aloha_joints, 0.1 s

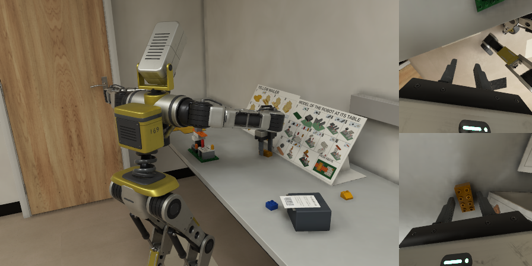R joints 76 41 -85 77 81 -83 -39, 522 -253 20, 0 0 -100, 97 -26 0, 51. L joints 80 67 -79 136 88 -94 6, 310 230 112, 1 0 -100, -88 -47 -1, 40. Torso joints 367. Base. Camera -881 -964 644, 74 60 -32, 62 -79 -4
[1.401, 1.169, -1.385, 2.365, 1.536, -1.639, 0.102, 0.37, 1.325, 0.724, -1.485, 1.351, 1.406, -1.457, -0.682, 0.47, 0.367, 0.000, 0.000, 0.000]

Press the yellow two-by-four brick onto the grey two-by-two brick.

[1.401, 1.169, -1.385, 2.365, 1.536, -1.639, 0.102, 0.37, 1.322, 0.723, -1.485, 1.350, 1.403, -1.453, -0.683, 0.47, 0.367, 0.000, 0.000, 0.000]
